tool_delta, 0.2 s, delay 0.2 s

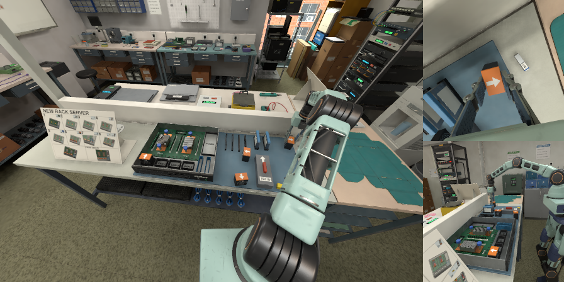R 490 630 600, 0 100 0, 94 0 -35, 38. Base. Head -1 47. Camera 698, 0 73 68, 100 0 0

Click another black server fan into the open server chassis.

R500500499500500500488
